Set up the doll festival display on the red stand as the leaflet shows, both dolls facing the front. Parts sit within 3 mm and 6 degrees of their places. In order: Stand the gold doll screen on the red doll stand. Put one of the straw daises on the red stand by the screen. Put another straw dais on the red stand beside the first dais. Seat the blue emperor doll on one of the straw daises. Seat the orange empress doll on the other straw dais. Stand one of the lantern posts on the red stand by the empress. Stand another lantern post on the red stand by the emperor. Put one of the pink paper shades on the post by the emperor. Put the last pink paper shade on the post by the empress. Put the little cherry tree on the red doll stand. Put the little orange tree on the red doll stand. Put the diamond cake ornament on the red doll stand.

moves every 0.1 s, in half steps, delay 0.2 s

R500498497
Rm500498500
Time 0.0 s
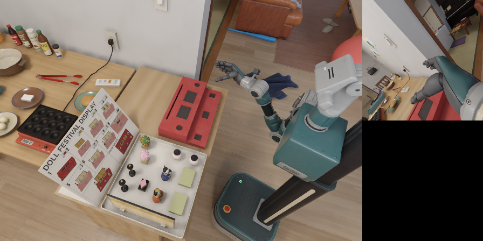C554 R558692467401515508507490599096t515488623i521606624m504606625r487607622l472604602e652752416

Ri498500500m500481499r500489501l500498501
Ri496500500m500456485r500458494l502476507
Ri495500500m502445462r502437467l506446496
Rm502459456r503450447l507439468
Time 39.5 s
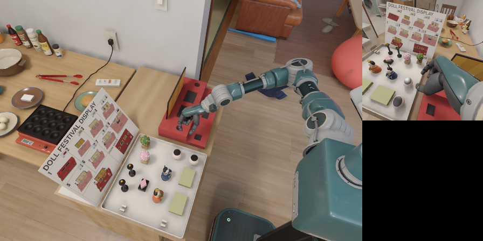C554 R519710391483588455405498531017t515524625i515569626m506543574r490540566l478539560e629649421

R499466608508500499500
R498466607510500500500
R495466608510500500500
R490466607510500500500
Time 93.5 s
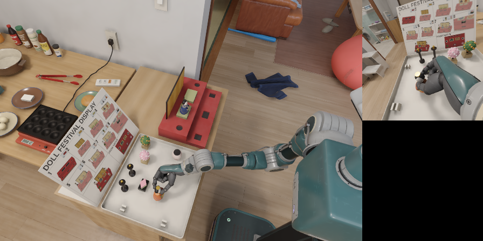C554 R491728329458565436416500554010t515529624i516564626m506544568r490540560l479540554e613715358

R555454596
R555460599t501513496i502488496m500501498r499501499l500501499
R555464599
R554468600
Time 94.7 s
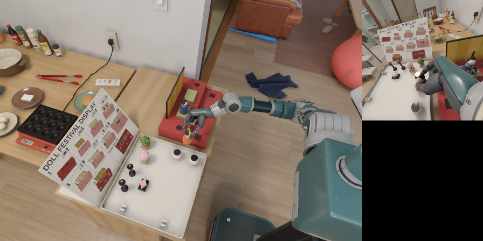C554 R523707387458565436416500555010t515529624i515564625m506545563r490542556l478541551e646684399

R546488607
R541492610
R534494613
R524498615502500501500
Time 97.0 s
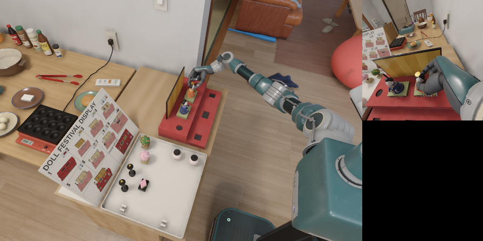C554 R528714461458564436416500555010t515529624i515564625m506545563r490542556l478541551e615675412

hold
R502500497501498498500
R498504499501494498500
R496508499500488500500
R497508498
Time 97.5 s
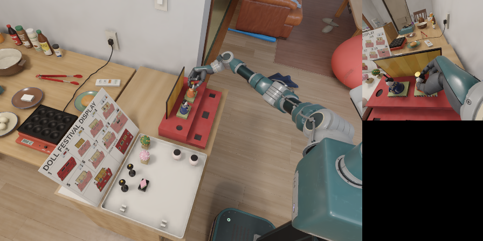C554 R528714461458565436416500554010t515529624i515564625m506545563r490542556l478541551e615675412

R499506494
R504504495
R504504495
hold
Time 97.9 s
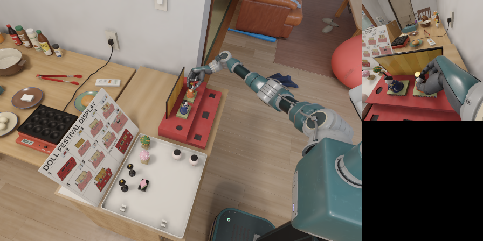C554 R527716462462564434413500550010t515529624i515564625m506545563r490542556l478541551e609673413

Rt500513497r500501499
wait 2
Rt500508498i501493498
Rt500501500i500499500
Rt500499500i500501500
Rt500498500i500501500
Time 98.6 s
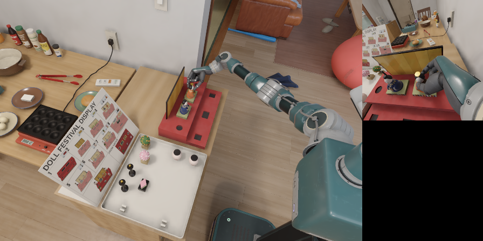C554 R527716462462564434413500550010t515529624i515564625m506545563r490543556l478541551e608673413

Rt500498500i500502500
Rt500497500i500503500
Rt500493500i500508500m500499503r500499502l500499502
R504494498t500493500i500508500m500499507r500499504l500499503
R509484507m500499508r500497505l501497504
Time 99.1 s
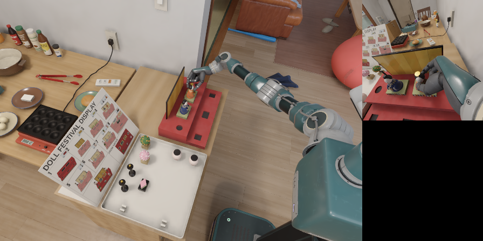C554 R527717461462564434413500550015t515526624i515566625m506545563r490543556l478541551e608673413

R515472514i500503500m500500506r500499506l501499505
R515450509500502500500m500500505
R512436491500504500500r500500504l500500503
R504434462502508501500e580506502
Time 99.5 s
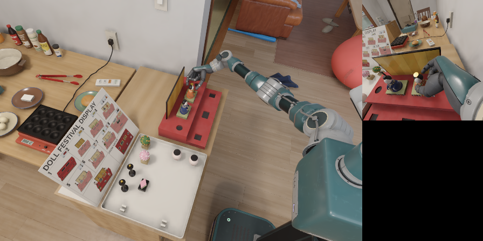C554 R528714464462565434413500550024t515519624i515574625m506543571r490540561l479539556e608672414

R492444435502510501500r500500502l500500502e591508495
R482452415499512502500
R475458402499516502500
R472466389499520502500
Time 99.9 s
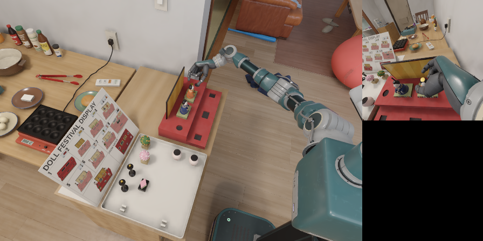C554 R529703458459565436416500554025t515519624i515575625m506543574r490540565l478539559e622672414

R470472383498522503500
R467480383498522503500
R463488388498524503500
R461494391498524503500
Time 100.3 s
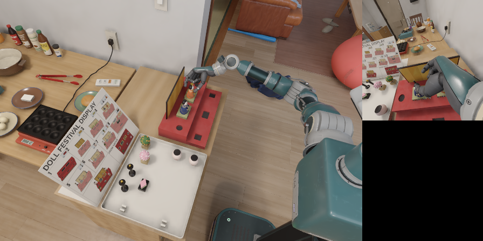C554 R523696438450564442424500565025t515519624i515575625m506543574r490541566l478539560e638671411

R462500396498524503500
R461504404498524503500
R455512404498528503500
R447518403498532503500
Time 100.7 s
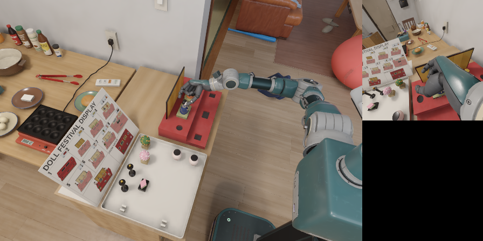C554 R515695417441563450435499576025t515519624i515575625m506543574r490541566l478539560e642669411

R439524402499534502500
R435530404500534503500
R436536407500534503500
R436540407499534502500
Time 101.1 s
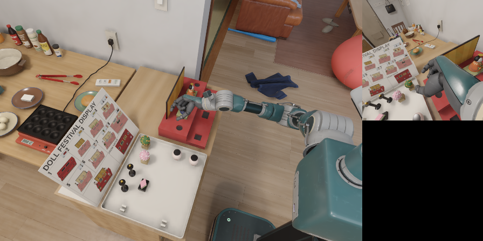C554 R504698398430561462452500588025t515519624i515575625m506543574r490541566l478539560e629695395

R436544410499532502500e417558369
R435550411500532503500e425538385
R436556412500530503500e432516421
R439558412499528502500e432502454
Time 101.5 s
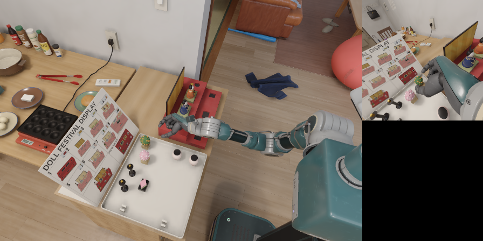C554 R490706380423560478473500596025t515519624i515575625m506543574r490541566l478539560e611712369

R447562415499526502500e432492477
R453566417499526502500e431486484
R461564426500522503500e437484484
R466556440500516503500e447488471
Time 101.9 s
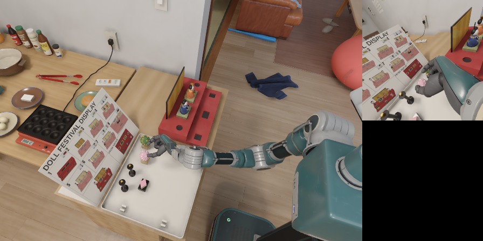C554 R477717363419558494493500600025t515519624i515575625m506543574r490541566l478539560e597713357

R472548458500510500500
R475536473498506499500
R484520488
R494508495
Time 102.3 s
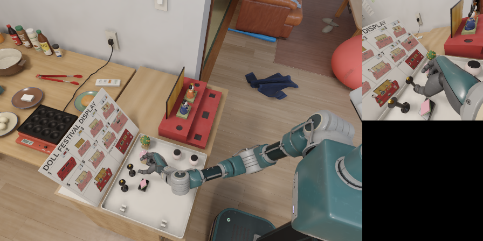C554 R470729352418557504505500600025t515519624i515575625m506543574r490541566l478539560e586711351

hold
R501498498
hold
hold
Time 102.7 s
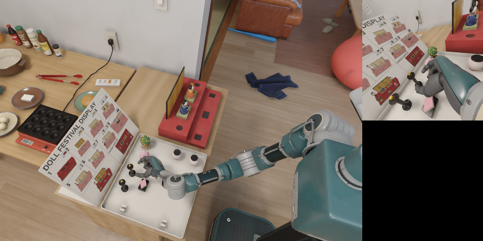C554 R468732350418558505506500600025t515519624i515575625m506543574r490541566l478539560e584710349

hold
R500500500
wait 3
R491504498t500504500i500496500
R480510500t500505500i500495500
R470516499
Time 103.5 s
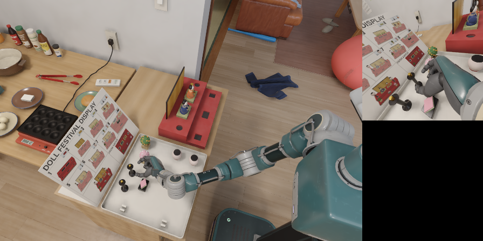C554 R467732351418558505506500600025t515519624i515575625m506543574r490541566l478539560e584710349

R469518501t500504500i500495500
R472516501502500501500t500504500i500496500
R480512500
Rt500501500
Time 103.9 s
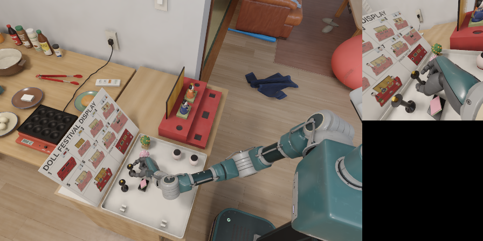C554 R461735351418558505506500600017t515524624i515569625m506543574r490541566l478539560e579708348

R498500499t500502499i500497499
Rt501507498i501492498m500500498r500500498l501500498
Rt500502500i500498500m499500500r500499500l501500500
Rt500505499i500496499m500500499r500500499l500500499
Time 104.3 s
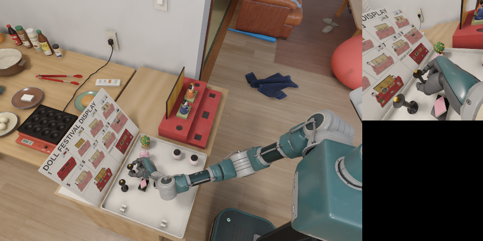C554 R459736351418557505506500600012t515528624i515566625m507543574r490541566l478539560e577707347

Rt499500501i499500501m500500502r500500501l500500501
Rt500502501i500498501
Rt500501501i500499501
Rt500503500i500496500
Rt500504500i500495500
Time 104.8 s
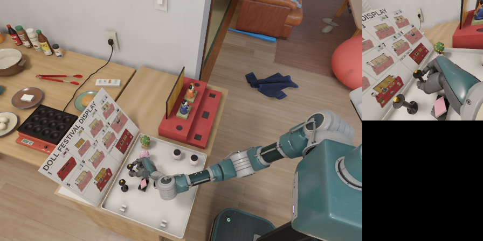C554 R459737351418557505506500600006t515532624i516562625m506543574r490540566l479539559e577707347

Rt500504500
Rt499500500i500498500
Rt500504498i501495498m500500499
Rt501509497i502490496m500500497r500500497l500500497
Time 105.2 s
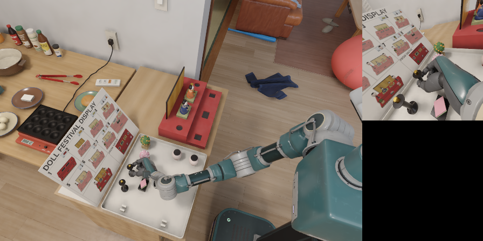C554 R459736351418557505506500600002t515534625i516559626m506543575r490540566l479539560e577707347

Rt501513496i502488496l501500497
R501490498m500500497r500500497
R501474498m500500497r500500497l501501498
R505452504m500500497l500500498e500498513
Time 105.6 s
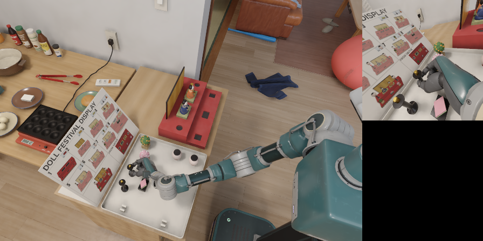C554 R459737351418557505506500600000t515535624i516557625m506543572r490540563l479539557e577707347

R511432509t502512496m500500497r500500497l500500498e502500520
R518418519m500500497r500500497l500500498e507500526
R527408531e511500534
R538404545i502488495m500500497r500501497l500501498e516498551
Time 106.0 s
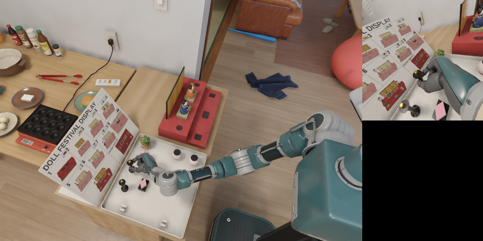C554 R461726353418557505506500600000t515535624i516557625m506544568r490540560l479540555e577707349

R551408552e523498558
R561422558m500500497l500501498e534502557
R572438564i502489496r499501499e548504555
R581454568e563504556
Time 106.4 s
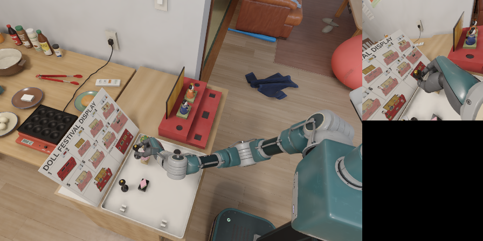C554 R469708362418557505506500600000t515535624i516557625m507544565r490541557l479541552e581707358

R588470569m500501499r499502499l500501499e576502559
R590484570e586500559
R591494571e594496558
R591500571e601488556
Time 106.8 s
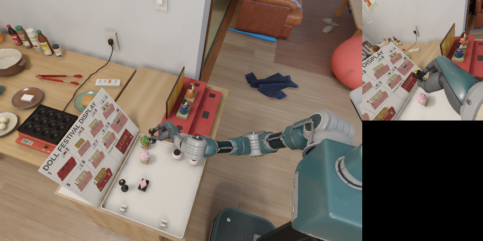C554 R485700376418557505506500600000t515536624i516557625m507544563r490542556l478542551e593708370

R591504571e607480555
R589506575e611470553
R588506579e612460552
R584506581e611450549
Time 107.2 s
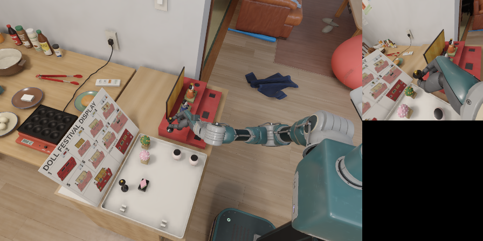C554 R504701391418557505506500600000t515536624i516557625m507545563r490543556l478542551e613706381

R580506583e608442544
R576506585e602436539
R572502589e593432534
R566500594e582430528
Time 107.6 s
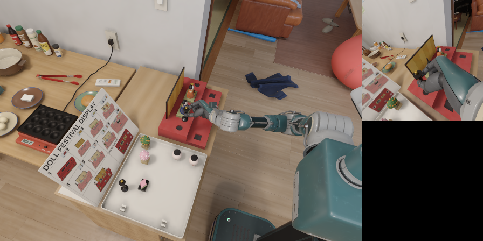C554 R520702408418557505506500600000t515536624i516557625m507545563r490543556l478542551e636697391

R559498600e570434521
R554498603t503511496e556438519
R547498605e545444517
R539498609e528450519
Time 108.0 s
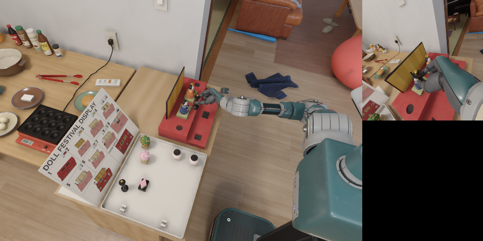C554 R534703428418557505506501600000t515536624i516557625m507545563r490543556l478542551e652683396

R532502611e513454523
R524508612e499458527
R514512612e484460533
R504522612e468466538
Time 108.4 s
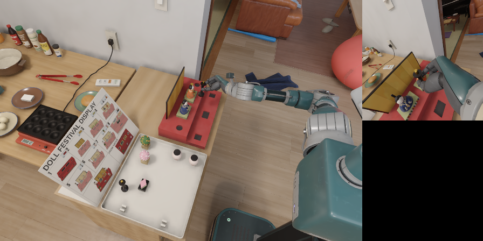C554 R541703451418557505506501600001t516535624i516557625m507545563r490543556l478542551e659672400

R495532608
R490538594
R488542577
R488544554
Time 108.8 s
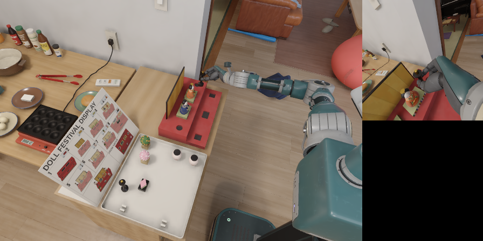C554 R542709473418557505506501600001t516535624i516557625m507545563r490543556l478542551e653665408

R493542532
R496532512
hold
hold
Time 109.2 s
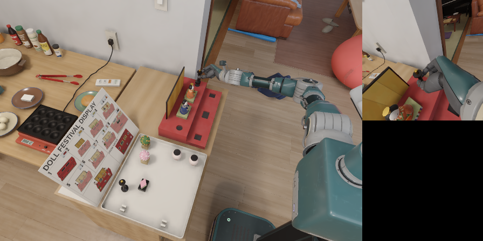C554 R539718484418558505506500600001t516535624i516557625m507545563r490543556l478542551e643667411

R502498497
hold
hold
R501502496503500500500
R501508496504500498500
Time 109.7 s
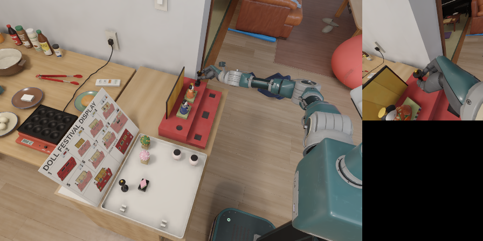C554 R539719484418558505506500600001t516535624i516557625m507545563r490543556l478542551e642669411

R501512496507500498500
R501508498
R502508497
R501506498
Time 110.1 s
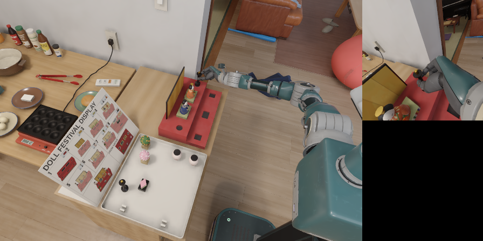C554 R539721484419558507506497600001t516535624i516557625m507545563r490543556l478542551e642671410

R501508496
R501506496
R502506497
R502506497
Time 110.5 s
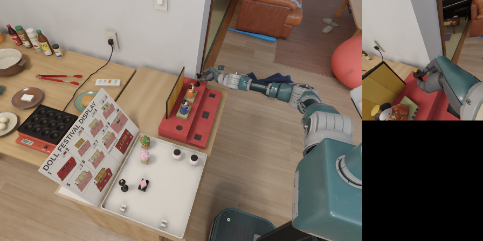C554 R539722484419558507506497600001t516535624i516557625m507545563r490543556l478542551e641673409

R502506497
R501504496
hold
Rt500511497
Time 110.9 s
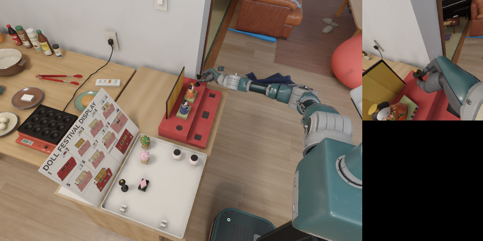C554 R539724484419558507506497600001t517535624i516557625m507545563r490543556l478542551e641674408

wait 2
Rt500508497i501492497
Rt500502499i500498499
Rt500499500i500501500
R501502498501500498500t500499500i500501500
R501500498t500498500i500502500
R504496498t500498500i500502500
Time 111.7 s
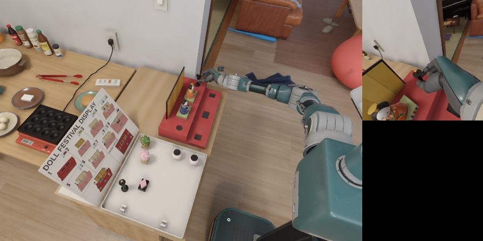C554 R539724484419558507506497600002t517534624i516559625m507545563r490543556l478542551e641675408

R516484495t500493500i500507500m500500502r500499502l500499501
R530474488t499489500i499512500m500498504r500498504l500498504
R537468468499498502500m500499507r500499503l501497504
R535468446m500500506r500499506l501499505e558478487
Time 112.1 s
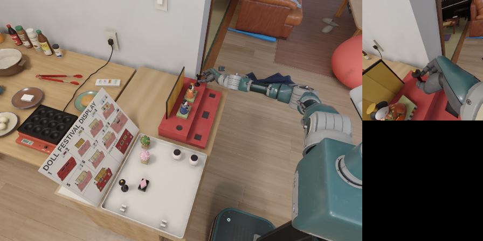C554 R541723484419559507506496600010t516529624i516563625m507545564r490542557l478541551e642674408

R518476415500496500500m500500506e555496475
R500484393500494500500r500500504l500500503
R484490381500494500500m499500503r500500502
R475488382500492500500r500500502l500500502e522534462
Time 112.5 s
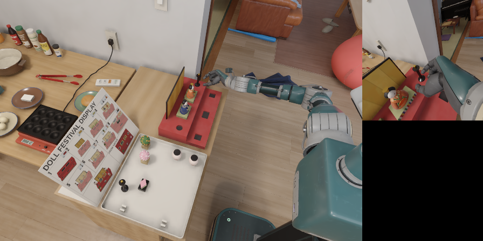C554 R547718472419559506505497600021t515522624i515572625m507543572r490541563l478540557e653671405

R470490383500492500500m500500501e512530469
R466492385500490500500l501500501e505528474
R461492384499490502500r500499501e498532476
R459492384499490502500e492532478
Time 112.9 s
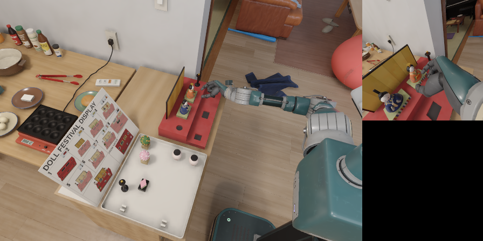C554 R541716448419559502500497600021t515522624i515572625m506543574r490541565l478539559e658678397

R456494387499488502500e484532482
R452494389500488500500e475536483
R447496393500488500500e464540485
R442498392500488500500e457542484
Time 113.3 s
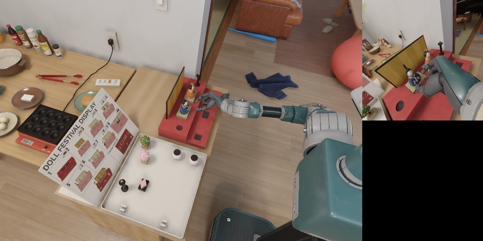C554 R533714425419558496493497600021t515522624i515572625m506543574r490540566l479539559e656685392

R439502396498486499500
R435504398498486499500
R431506403497486500500
R428508403499486502500e431544471
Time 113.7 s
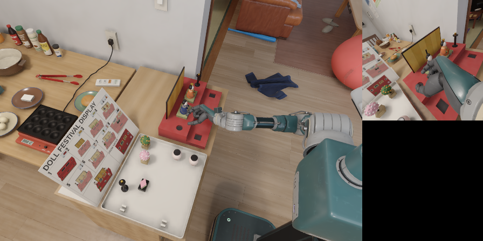C554 R521714404420559489484498599021t515522624i515572625m506543574r490540566l479539559e647694388

R426510407500486500500e427538473
R425512408500486500500e422536470
R422516411497486500500e421534464
R421518413497488500500e420530460
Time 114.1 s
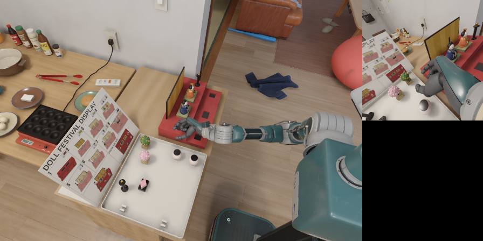C554 R506716385421558481475498597021t515522624i515572625m506543574r490540566l479539559e633703382

R418518413500488500500e419524457
R419520412500488500500e420518456
R421522413500488500500e422514454
R421526416500488500500e424510451
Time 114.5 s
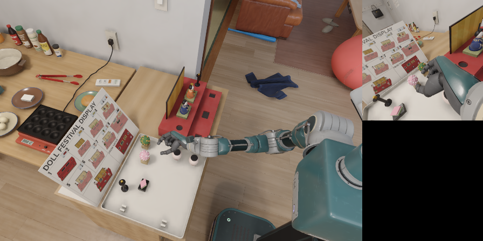C554 R489719367423558473467499594021t515522624i515572625m506543574r490540566l479539559e616710374

R423530417499488502500e425506449
R426532417497490500500e426498462
R434532426498492499500e427488486
R444528439500494500500e432480500
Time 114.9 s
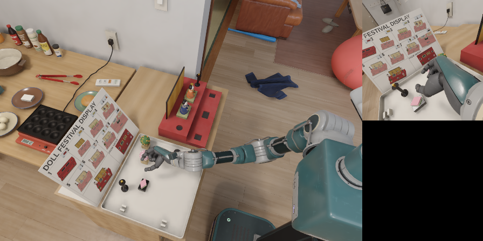C554 R473725350425557467459499591021t515522624i515572625m506543574r490540566l479539559e601712364

R456526456e450484496
R469520468500498500500
R482512484
hold
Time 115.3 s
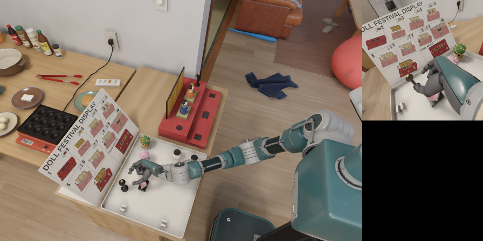C554 R462731339426558464456500590021t515522624i515572625m506543574r490540566l479539559e588709362

R501500498
hold
hold
R492506494t500504500i500496500
R483512489
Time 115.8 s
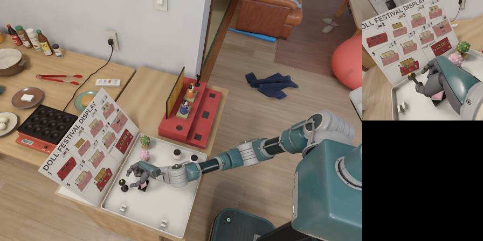C554 R460732337427558464456500590021t515522624i515572625m506543574r490540566l479539559e585709360

R475516486i500496500
R474518485t500503500i500497500
R478516486i500497499
R484512488t499500500i500499500
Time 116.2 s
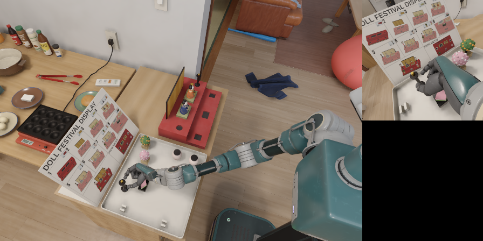C554 R457734336427558464456500590015t516525624i515568625m507543574r490540566l479539559e583708358

R492506494t499500500i500498500
Rt500505499i500494499m500500498r500501498l500500499
Rt500501500i500499500m499500500r500501500l500500501
Rt500505499i500496499m500500499r500500499l500500499
